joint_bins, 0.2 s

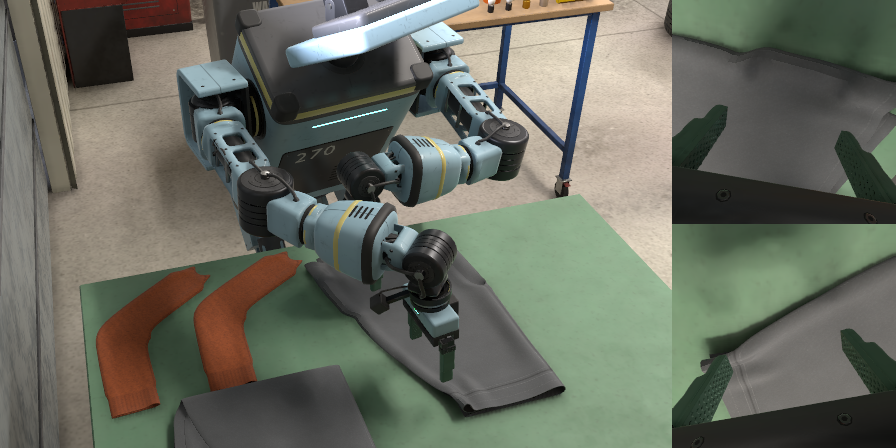R joints 123 10 -92 48 95 -87 -48, 670 -100 67, 1 7 -100, -100 7 -1, 100. L joints 117 -3 -84 92 86 -96 9, 414 -101 65, 1 0 -100, -100 -8 -1, 100. Torso joints 350. Base. Camera 1529 -704 1091, -72 36 -59, 45 90 0

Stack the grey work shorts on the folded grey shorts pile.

131 140 127 151 129 126 140 221 133 140 128 133 133 129 117 220 128 128 128 128
